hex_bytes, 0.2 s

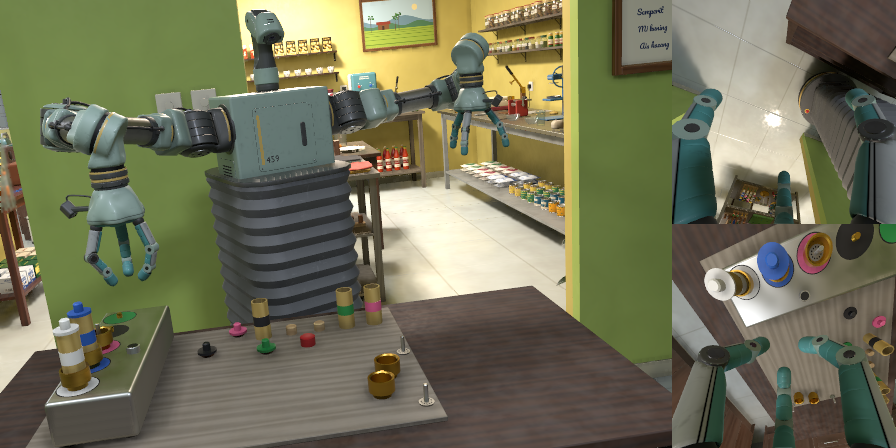R -385 298 1025, 0 100 1, 69 -1 73, 39, tips 0 -27 147, 24 14 147, -24 14 147. L 342 223 1658, 0 100 0, -49 0 -87, 142, tips 0 82 147, 71 -41 147, -71 -41 147. Base. Camera 561, -2 23 97, 100 10 0

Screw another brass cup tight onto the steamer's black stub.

7F58117F9800800800BA78008008008008008008008008008117F18097FF7F9800000800800800800800800800800800926A76874
